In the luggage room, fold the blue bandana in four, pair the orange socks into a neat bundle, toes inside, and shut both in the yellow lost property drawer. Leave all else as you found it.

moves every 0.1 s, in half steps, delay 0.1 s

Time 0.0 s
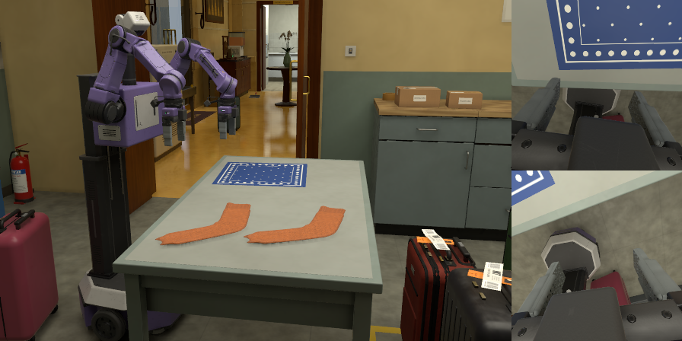C514 R426584698500600500468500405094e372491749 L472593771500600500468500405094e426502832

hold
R500496500 L500496500
R500486500e500486500 L500486500e500486500
R500470500e500470500 L500470500e500470500
R500454500e500454500 L500452500e500454500
R500438500e496444502 L500438500e498444501
R500430500e495440503 L500430500e497440504
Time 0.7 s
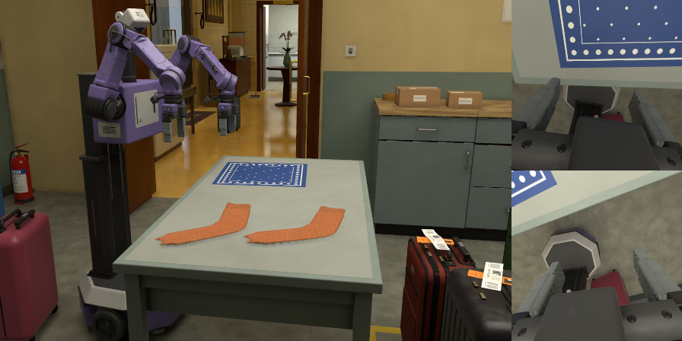C514 R426579698500600500468500405094e372486749 L472587771500600500468500405094e426497832

R500432500e496440502 L500432500e496438502
R498436501e498440501 L500436500e498440501
R498440501e500440500 L500440500e500440500
R500440500e500440500 L500442500e500440500
R500440500e500440500 L500442500e500440500
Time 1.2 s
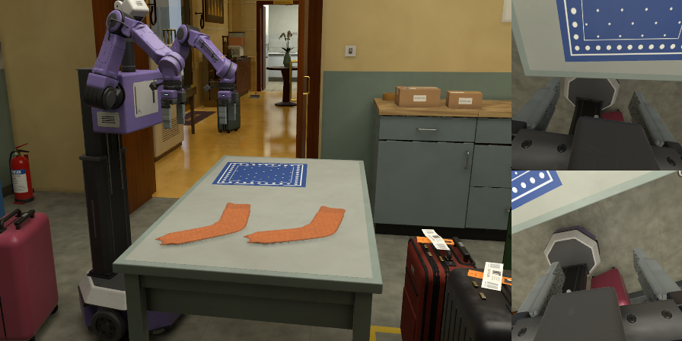C514 R426566698500600500468500405094e371475749 L472575771500600500468500405094e426485832

R500442500e502440499 L498442501e500440500
R500442500e500440500 L498442501e500440500
R500440500e500440500 L500440500e500440500
R500442500e500440500 L500440500e500440500
R500442500e500440500 L500442500e502440499
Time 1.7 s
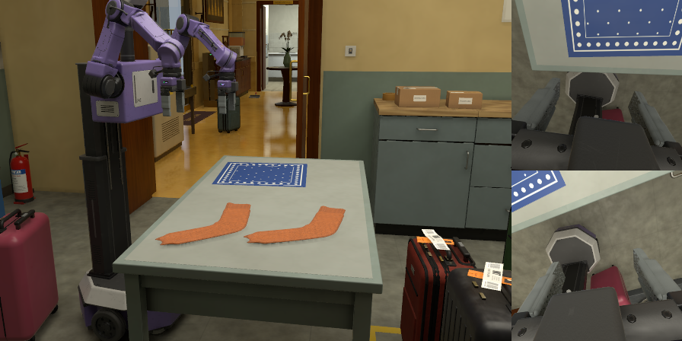C514 R426555698500600500468500405094e371463749 L472564771500600500468500405094e426474832

R500450500e504440498 L500450500e504442498
R500464500e505452497 L500464500e504454498
hold
R500492500
hold
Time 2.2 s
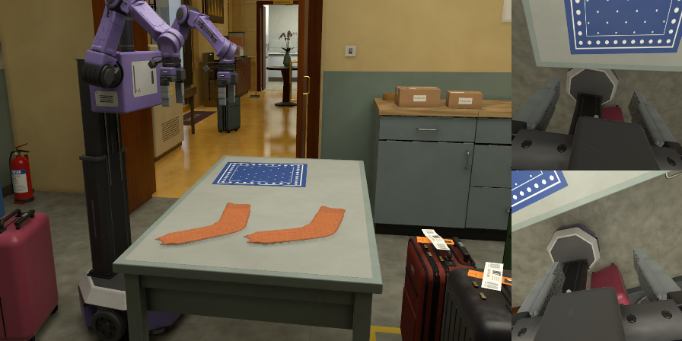C514 R426549698500600500468500405094e372455749 L472557771500600500468500405094e426466832

hold
hold
B501500498
B504500492
B509500482
R502500499 L502500499 B516500470
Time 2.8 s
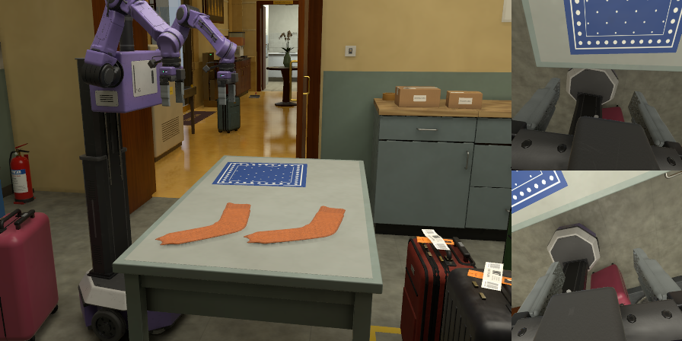C514 R426548697500600500467500406094e372455748 L472557769500600500467500406094e428466830

L503500496 B522499459
R502502495 B527499448
R500502496 L502502495 B531498440
B536498433
B539497426
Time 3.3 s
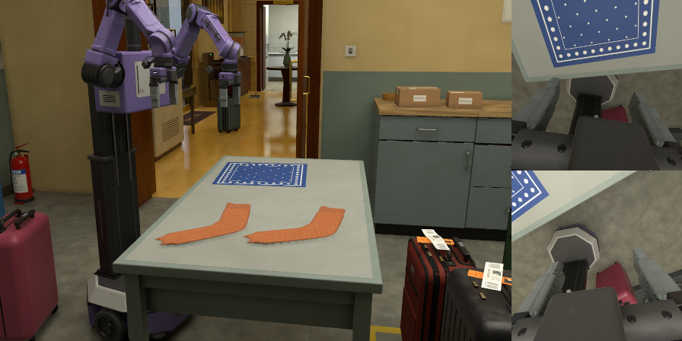C514 R419548680500600500451500413094e375455739 L476557744500600500451500413094e445466809

R499500498 L498500496 B542497421
B544497417
B545497417
B545496415
B544496415
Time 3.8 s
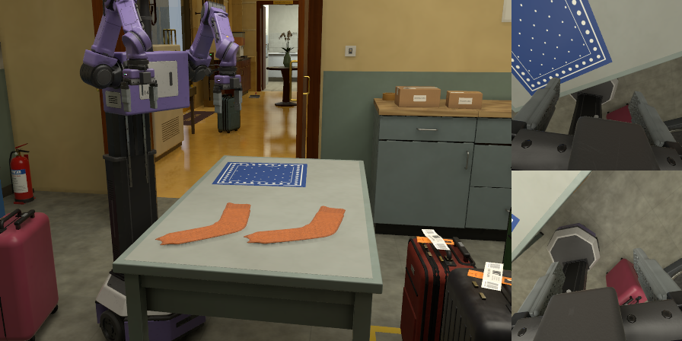C514 R401549656500600500429500430094e375455725 L474557701500600500429500430094e462466772

B543496419
B541497424
B538497430
B534498436
B530498444
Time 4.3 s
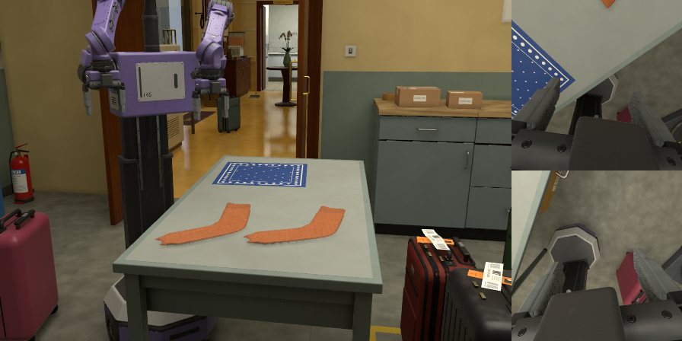C514 R377549639500600500412500452094e372455713 L460557662500600500412500452094e468466735

B525498453
L500498504 B520499463
R501498502 L502498504 B514499475
B508499486
R505498502 L504498505 B503499495
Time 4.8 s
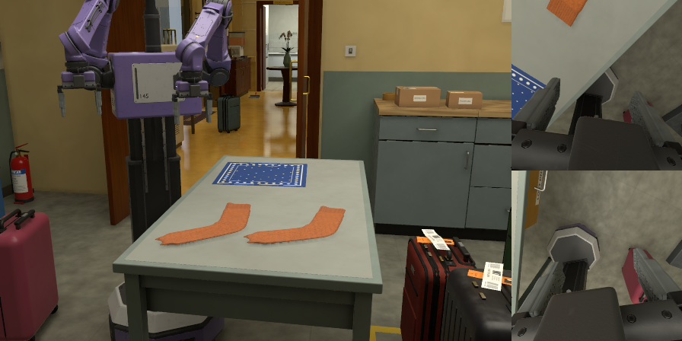C514 R364549632500600500406500465094e369455707 L449557644500600500406500465094e468466718

B500499506
R502498504 B499499516
B499499526
L504500500 B500499535
R504500500 B501499544
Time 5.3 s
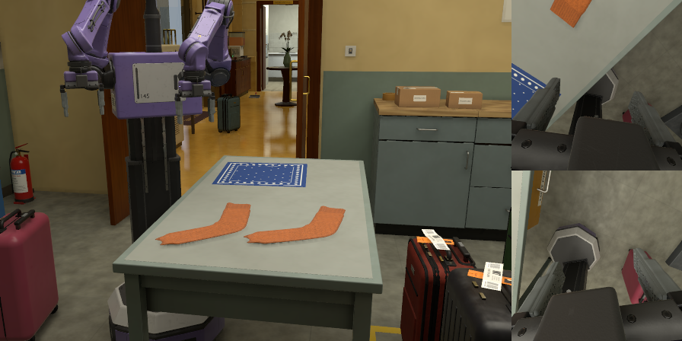C514 R371548631500600500408500460094e373455706 L455557647500600500408500460094e470466723

B500499553
B500499561
B500499568
R501498502 B501499573
L501500502 B500499579
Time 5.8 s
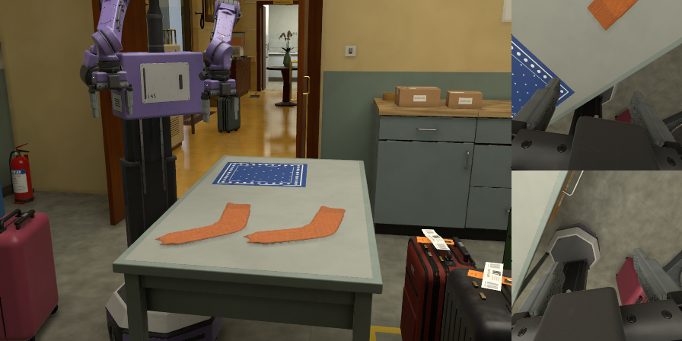C514 R397548628500600500418500442094e385455701 L477557661500600500418500442094e476466739

B500499582
B500499585
B501499587
B501499589
R501500502 B501499588
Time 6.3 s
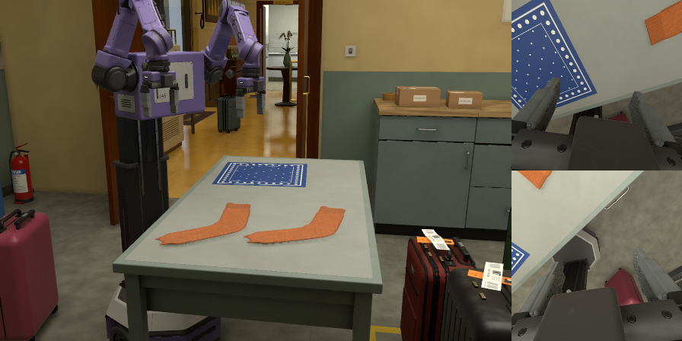C514 R435548634500600500439500421094e402455700 L502557689500600500439500421094e478466764

B501499586
B501499584
B501499581
B501499576
B501499569
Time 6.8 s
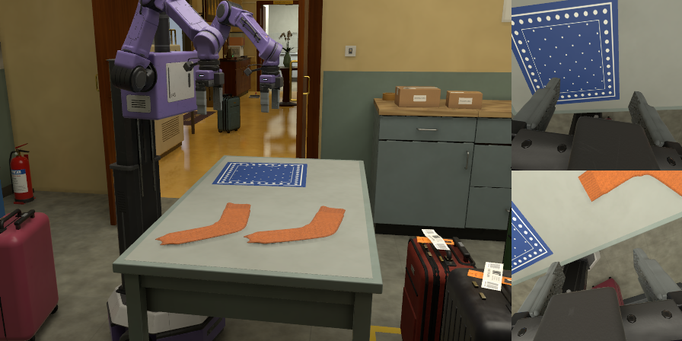C514 R470549651500600500465500406094e418455704 L517557722500600500465500406094e473466786

R499500498 B501499563
B501499556
R498500496 B501499548
B501499539
L499500498 B501499530
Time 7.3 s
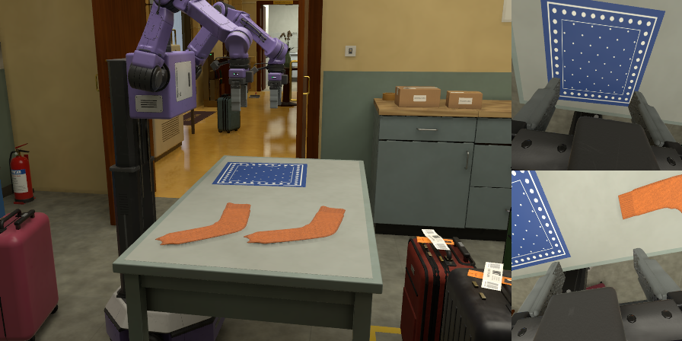C514 R490548667500600500484500401094e428455709 L522557747500600500484500401094e466466800

R497500499 B500499521
R496500497 B500499511
L498500496
hold
hold
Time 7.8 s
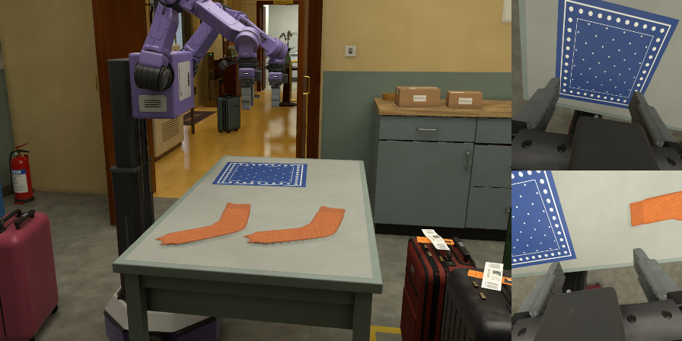C514 R494548672500600500489500401094e430455710 L522557753500600500489500401094e464466803

hold
hold
hold
L500498500
hold
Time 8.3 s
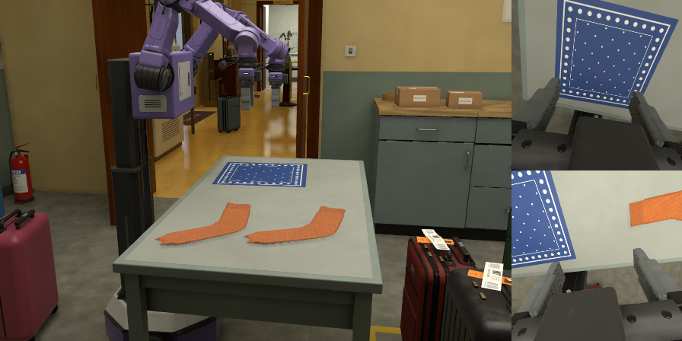C514 R494548672500600500489500401094e430455710 L522557753500600500489500401094e464466802

hold
hold
R500500500500502500476 L500500500500498500476 B500500500
R500506504503510501500e502498490 L497506504499490503500
R501514506504520503500e507498481 L496512506497480504500
R502524513507532505500e515502481 L494522512495468507500
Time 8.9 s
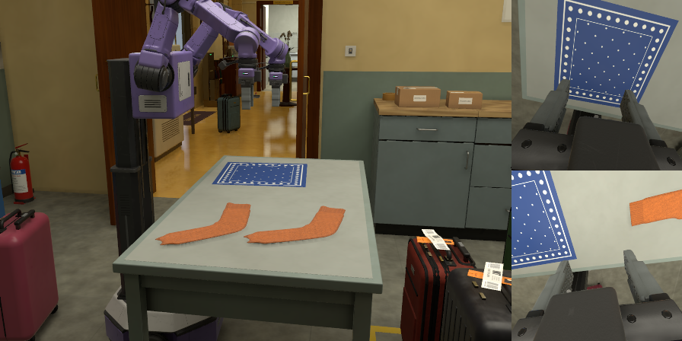C514 R494549672499600501485501401070e430455709 L522557753499600500493500400070e465466802

R504534518508540507500e523506489 L493530517493460508500
R505544524508546507500 L492538524494456510500
R506554530510548506500e534510488 L491546531494452510500
R507562532510550506500e537512480 L489552537494452510500
R507568537510550506500e541514480 L488558539491450509500
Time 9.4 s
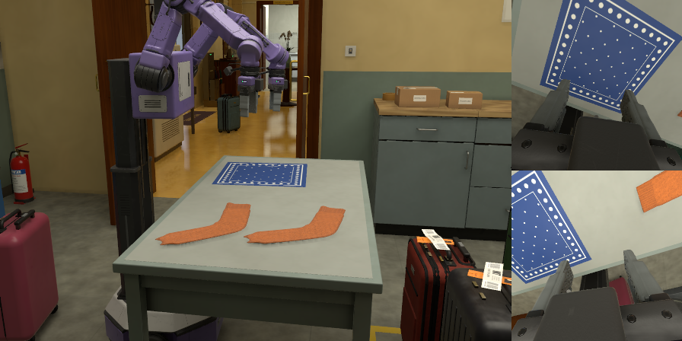C514 R495557676496600507458505409070e436457706 L521564758495600494521496402070e466467804

R509574538511550508500e547520486 L486564540491450509500
R510580540511550508500 L488570544492450511500
R512586543510552506500 L487574546494450510500
R511590546510552506500e555530485 L486578549494450510500
R511592546510552506500e556530473 L486580549494450510500
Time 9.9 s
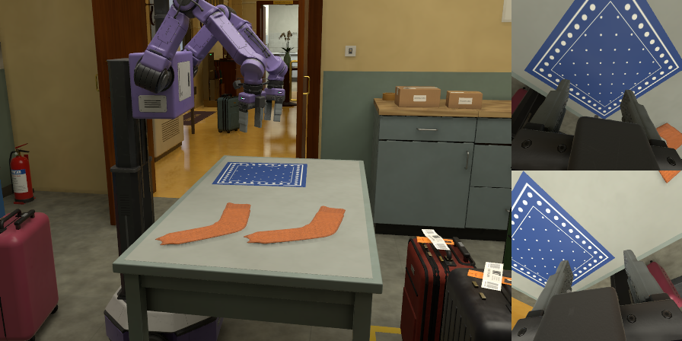C514 R497572684495599515431507428070e445461704 L518577766491599487551493414070e469469807

R511594546510550506500e559536470 L484584550492452511500
R513596545510550506500e561542475 L486584549491450509500
R513600545510550506500 L487588551494450510500
R513602545510550506500 L486590549494450510500
R512602543510550506500 L488590548494452510500
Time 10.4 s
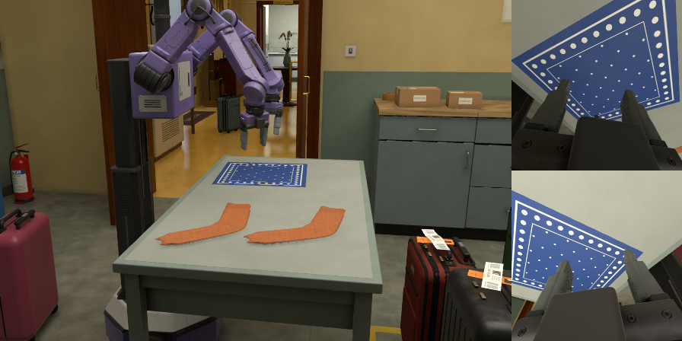C514 R499591693496597523411507455070e457469700 L515594775490597479576493436070e475474812

R510600540510550506500 L488590544494452510500
R511600537510550506500 L489590541493450508500
R510598535511550508500 L490590538493450508500
R510596531510550506500 L491588533493450508500
R509588527510548506500e544568468 L493582528494454510500
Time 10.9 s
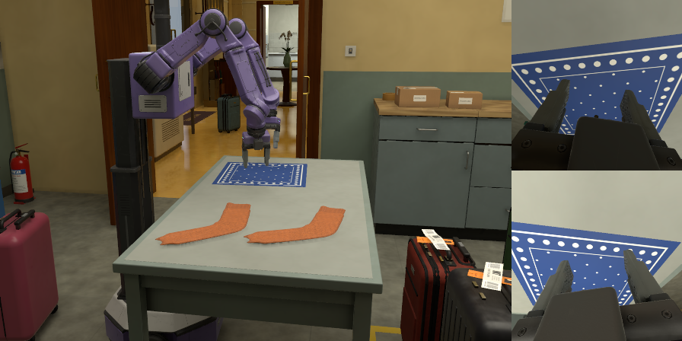C514 R501610700499595530401504486070e468481695 L513611782493595471593496463070e483484819

R505580520507544505500 L495574522493458508500
R504566513507538505500 L496560515495464507500
R503550510506530504500 L496548511495472504500
R503532505504520503500 L499530507497480504500
hold
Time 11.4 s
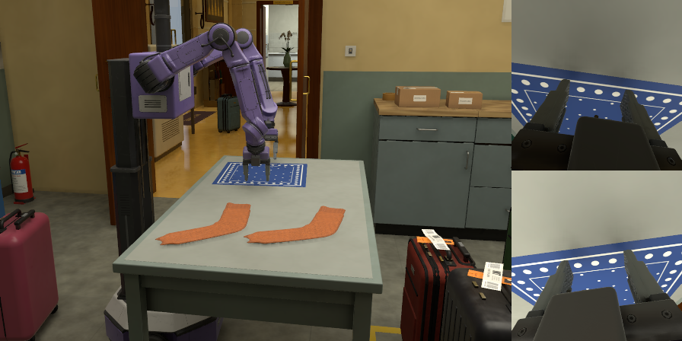C514 R502622703504594534401500511070e473491689 L513622785495594466599500486070e488494825

hold
hold
hold
L499502498
R498508501 L498508496
R498514501 L497516495
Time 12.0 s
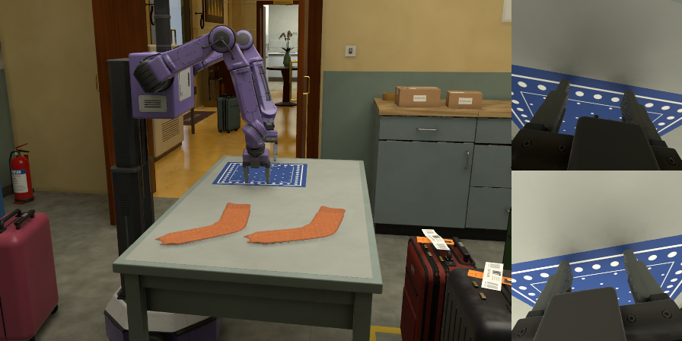C514 R502623703504594534401500513070e474492689 L513623785496594466599500488070e488495825

R497518504 L497520493
R499516503 L497520495
L499516494
R498506501500500500492 L498514496500502500492
L499510498
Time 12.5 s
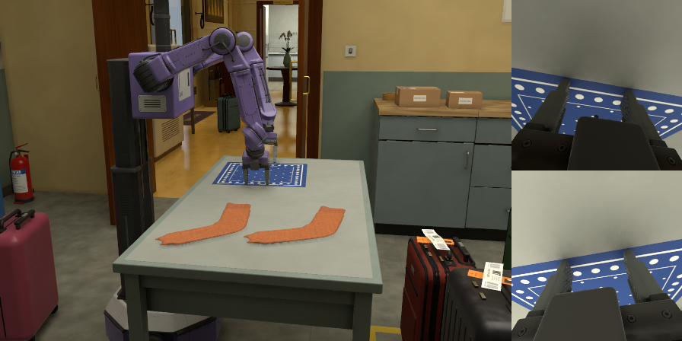C514 R502625703504594534401500512062e475493689 L512625784496594466599500488062e489496824

R500504500500500500490 L498508501500500500490
R500506500
R500506500500500500490 L496506502500500500490
R498506501 L496506502500500500490
R498504501500500500490 L496508502500500500490
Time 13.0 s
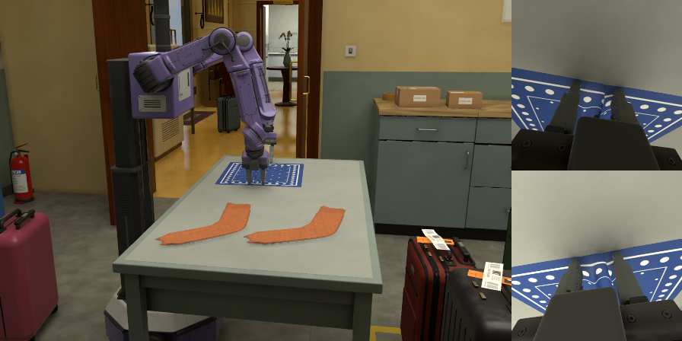C514 R501625703504594534401500512042e474493688 L512625785496594466599500487042e489496824

R496504502500500500490 L496506502500500500490
R498504501500500500490 L498506501500500500490
R496506500500500500490 L496506502500500500490
R497506499500500500490 L496506502500500500490
R496506500500500500490 L496506502500500500490
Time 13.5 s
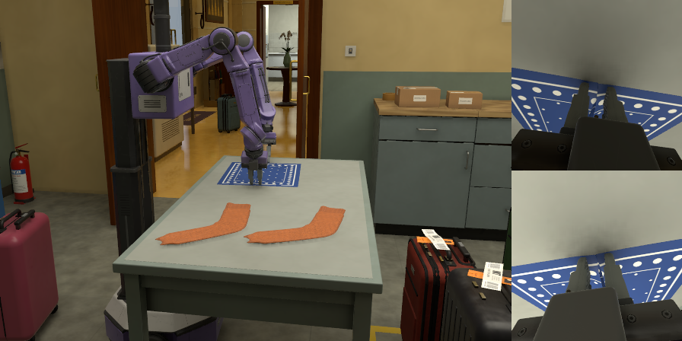C514 R501625703504594534401500512012e474493688 L511625785496594466599500488013e489496825

R496504500500500500494 L496506502500500500493
R496506500500500500494 L496506502501500502494
R496506502500500500495 L496508502501500502495
hold
hold
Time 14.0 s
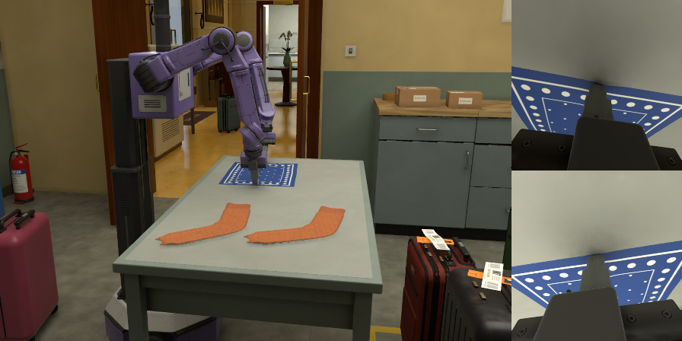C514 R500625703505594534401501512000e474493687 L511625785496594466599500488000e489496825

hold
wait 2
R500506500501500502510 L498508501500500500510
R500506500501500502509 L500506500500500500509
R502506499501500502516 L503506501500500500510
R504506500
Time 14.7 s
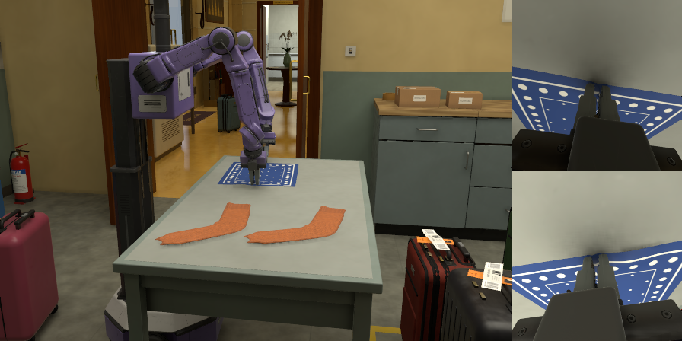C514 R500625704505594534401500512017e474493687 L510625785496594466599499488008e489496825

R504506500500500500510 L504506500501500502520
L504506500
R504506500500500500510 L504506500500500500510
hold
L504506500
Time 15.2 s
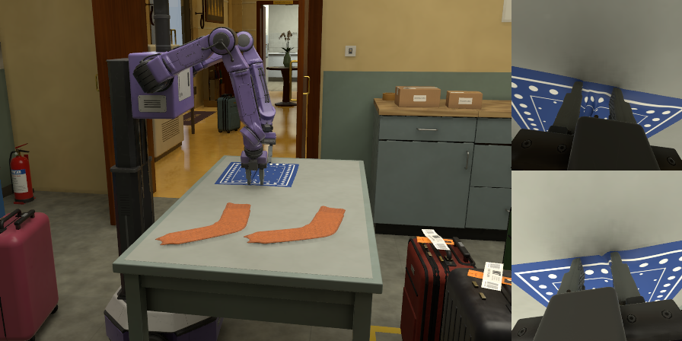C514 R501625703504594534401500512038e474493687 L511625785496594466599500488038e489496825

hold
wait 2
R502500499 L503500501
R502494499497500499496 L503496501502500499503
R498490501487500502500 L502492499513500498500
R494486501479500503500 L502488499521500497500
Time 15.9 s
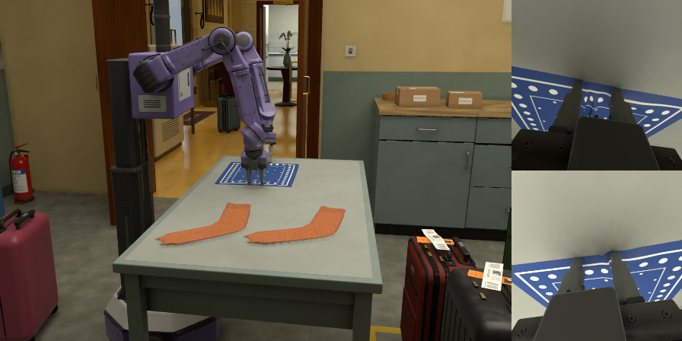C514 R501625703504594534401500513034e474492688 L511625785496594466599500488041e489495824

R492488502479500503500e494482543 L499488498521500497500
R493492499e494486501 L500492500
Re494494461
Re495500444
Re495502444
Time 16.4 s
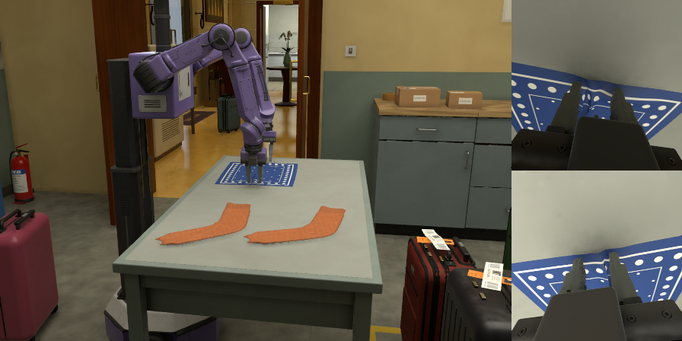C514 R500623703503597524401500513034e473490690 L511623785497597476599500488041e487492814

Re494504447
Re494506452
R501500502499500498496e494506456 L500500500500500500503
R498502501489500501500 L502502499511500499500
R493504503477500502500 L501504497523500498500
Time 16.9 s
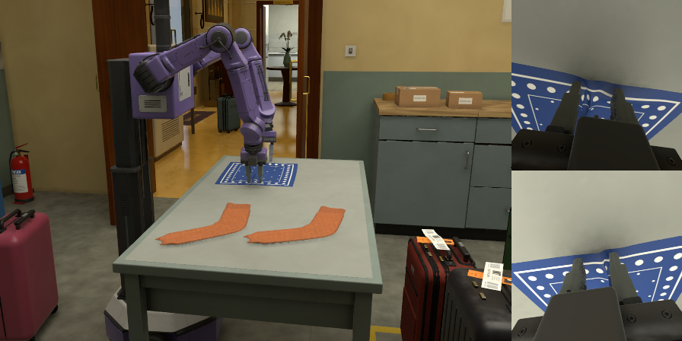C514 R500623704503597524401500513030e472490681 L512623785497597476599500488044e487492814

R490506503469500504500e507490606 L503506496531500496500
R487508502467500505500 L501508497533500495500
R491510500475500503500 L502510499525500497500
R494512501 L499512498
R498512501 L500514500
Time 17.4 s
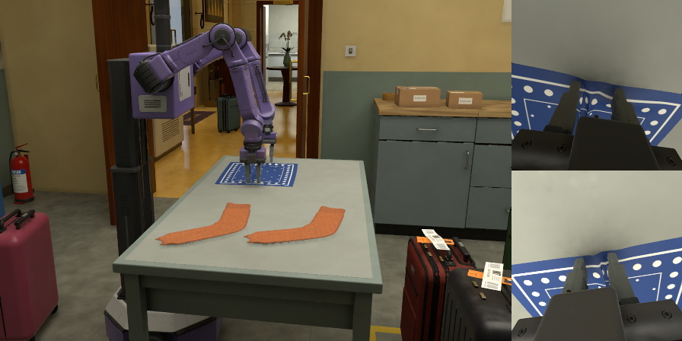C514 R498624704501600507401500513030e473490699 L512624784499600493599500488044e483491795

R500512500 L500512500
R500508500
L500504500
hold
hold
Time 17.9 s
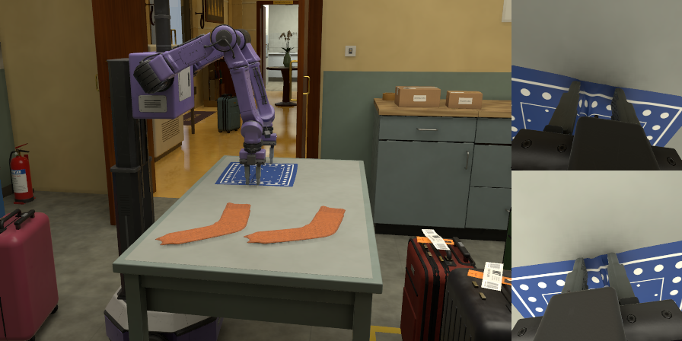C514 R498626704501600505401500513030e473491700 L512626784499600495599500488044e483493793

hold
R500502500500500500507 L500504500500500500505
R501504502 L498506501
R503504501500500500515 L498506501500500500510
hold
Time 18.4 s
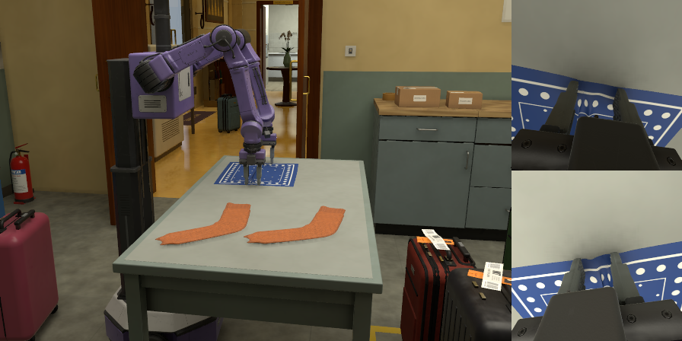C514 R498626704501600505401500512049e473491700 L512626784499600495599500488059e483493793

R504506500500500500517 L498506501500502500513
L496506500
R504504500500500500516 L496506500500500500513
L497506499
R504506500500500500513 L500506500500500500510
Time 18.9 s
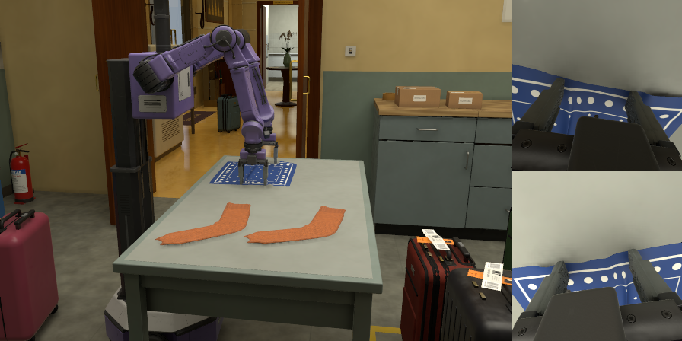C514 R499626704500600505401500512081e473491701 L512626784499600495599500487084e483493793

R506506499 L497506499
L494506501
hold
hold
hold
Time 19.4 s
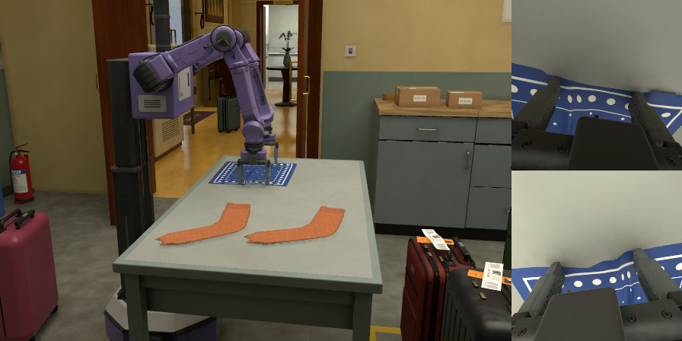C514 R499626704500600505401499512094e473491701 L511626784499600496599500487093e483492793

hold
R502496499 L500500500
R501488502501500497490 L497492499498500501490
R496478515505502497490 L491482491494500501500
R489470532510504497471 L483474479489502501490
R479472552516506497500 L469474464483504502481
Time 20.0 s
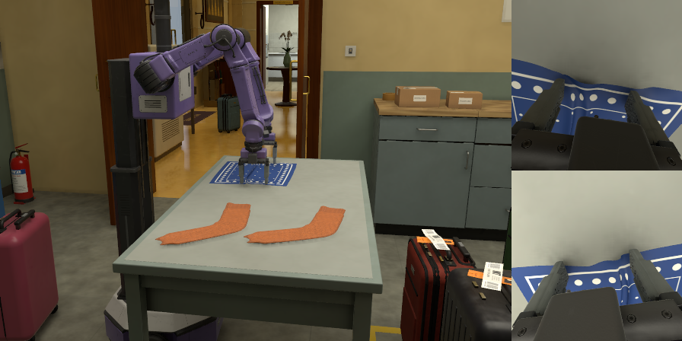C514 R499624705501600507401500513060e472489700 L510624783499600494599500487082e482490794

R471480569521506497492 L461480452478506504475
R472494571521506497500 L460492450478506504500
R477506567521506497500 L467504454479506503500
R483516548 L475514467486504502500
R490520529 L484520481
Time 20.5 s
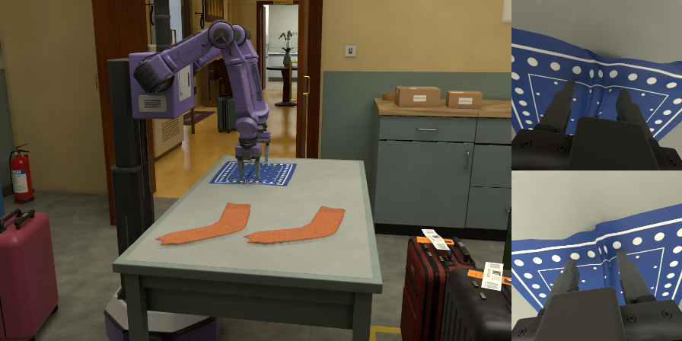C514 R494622717504598519401500517052e472488694 L504623775497598481599500484057e484489802

R495518513 L491518491
R498516505502500499500 L496516497
R499512503 L499512498498500501500
R498510501 L500510500
hold
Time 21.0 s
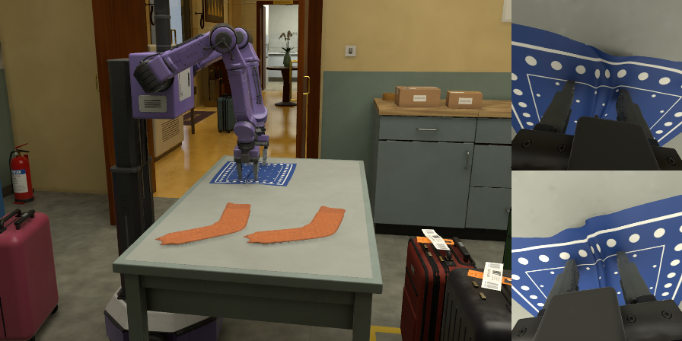C514 R493625719504598520401500517052e473491693 L503625774496598479599500483057e486492803

R500504500 L500506500
hold
hold
R500504500500500500496 L500506500500500500494
hold
R500506500500500500490 L498506501500500500491
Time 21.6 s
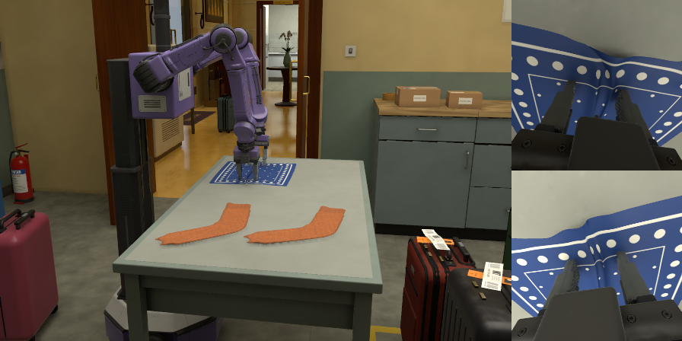C514 R493625719504598520401500517048e474491693 L503625774496598479599500483052e486492803

R498506501 L496506502
R498506501500500500492 L496506502500500500490
R498504501 L496506500500500500490
R498504501499500498490 L496506500500500500490
R498506501500500500490 L496506500500500500490
